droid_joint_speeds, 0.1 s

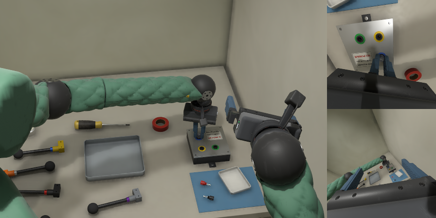R joints 37 37 -7 144 -121 81 34, 601 -175 644, 72 62 -31, 58 -79 -22, 110. L joints 61 25 -73 56 -115 79 -120, 964 226 59, 0 0 -100, -50 87 0, 13. Torso joints 864. Camera -128 -553 1340, 57 49 -66, 66 -75 1

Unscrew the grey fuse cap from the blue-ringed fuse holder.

[0.00, 0.00, 0.00, 0.00, 0.00, 0.00, 0.00, 0.00, -0.04, -0.01, 0.09, 0.01, -0.07, 0.05, 1.03, 0.94, 0.000]
